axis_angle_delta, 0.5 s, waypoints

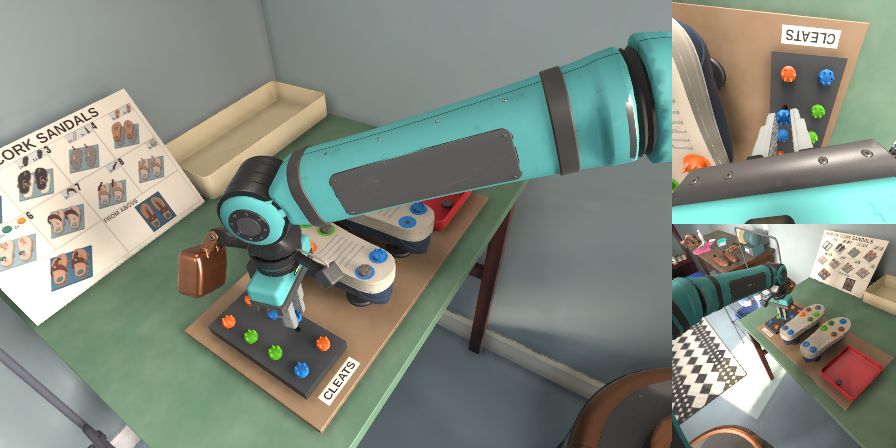R 655 426 70, 0 0 -100, -49 87 0, 19. Camera 280 603 610, 59 -44 -67, -67 -74 -10

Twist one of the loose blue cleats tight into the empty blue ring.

position: -0.5 -6.8 8.9; rotation: 0.00 0.00 1.00 13.8; gripper: 0.0
